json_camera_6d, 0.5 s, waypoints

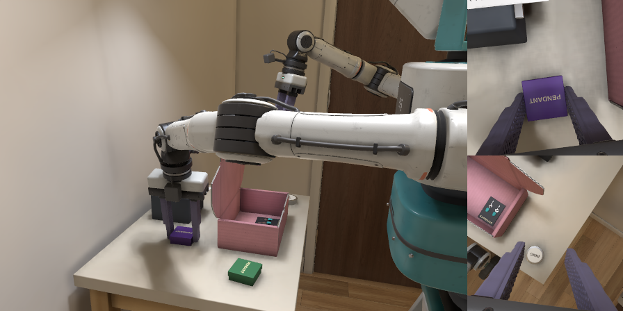R 132 -76 1062, -22 95 22, -19 -27 95, 58. L -122 191 869, 2 90 44, 98 7 -19, 54. Base. Camera 1258, 2 -96 -27
{"right": {"position": [0.132, -0.076, 1.062], "rotation": [-0.958, -0.166, -0.234, -0.185, -0.266, 0.946], "gripper": 0.058}, "left": {"position": [-0.122, 0.191, 0.869], "rotation": [0.201, -0.430, 0.880, 0.979, 0.070, -0.189], "gripper": 0.054}, "base": [0.000, 0.000, 0.000]}

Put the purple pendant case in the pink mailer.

{"right": {"position": [0.141, -0.039, 1.070], "rotation": [-0.971, -0.185, -0.152, -0.099, -0.267, 0.959], "gripper": 0.076}, "left": {"position": [-0.126, 0.160, 0.845], "rotation": [0.197, -0.424, 0.884, 0.980, 0.072, -0.184], "gripper": 0.050}, "base": [0.000, 0.000, 0.000]}
